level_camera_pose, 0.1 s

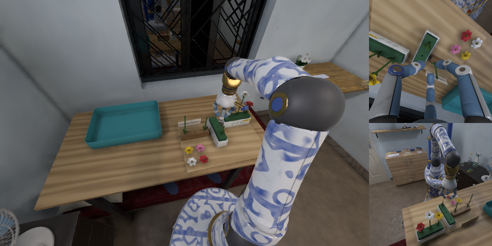R 184 506 491, 0 100 1, -98 0 -21, 27, tips 0 -21 147, 19 11 147, -18 11 147. Base. Camera 717, 0 75 66, 100 0 0
R546626373500600501402500479027t500500500i500500500m500500500 B500500500

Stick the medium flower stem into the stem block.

R537627378500600501400500492028i500501500
